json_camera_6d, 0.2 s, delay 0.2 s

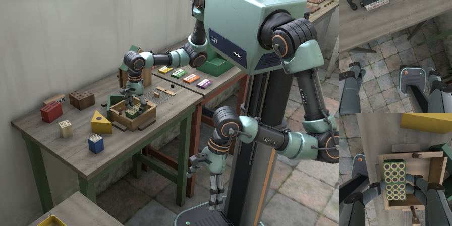R -153 -21 1571, -3 82 57, -78 -38 50, 38, tips 0 -28 145, 12 27 146, -12 27 146. L 96 228 1042, -25 86 45, -44 -51 73, 126, tips 0 75 145, 12 -74 147, -12 -74 147. Base. Camera 1801, 3 -83 -56
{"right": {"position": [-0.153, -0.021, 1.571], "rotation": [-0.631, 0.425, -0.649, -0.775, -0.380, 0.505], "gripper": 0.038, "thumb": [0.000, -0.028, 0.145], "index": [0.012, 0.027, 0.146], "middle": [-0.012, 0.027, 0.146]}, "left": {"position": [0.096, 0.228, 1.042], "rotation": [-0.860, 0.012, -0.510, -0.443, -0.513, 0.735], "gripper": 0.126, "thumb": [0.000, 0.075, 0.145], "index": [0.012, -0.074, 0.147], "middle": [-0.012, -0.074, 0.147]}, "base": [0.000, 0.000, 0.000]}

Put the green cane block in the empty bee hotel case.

{"right": {"position": [-0.153, -0.014, 1.574], "rotation": [-0.631, 0.424, -0.650, -0.775, -0.381, 0.504], "gripper": 0.023, "thumb": [0.000, -0.008, 0.138], "index": [0.012, 0.010, 0.141], "middle": [-0.012, 0.010, 0.141]}, "left": {"position": [0.096, 0.228, 1.042], "rotation": [-0.860, 0.012, -0.510, -0.443, -0.514, 0.735], "gripper": 0.126, "thumb": [0.000, 0.075, 0.145], "index": [0.012, -0.074, 0.147], "middle": [-0.012, -0.074, 0.147]}, "base": [0.000, 0.000, 0.000]}
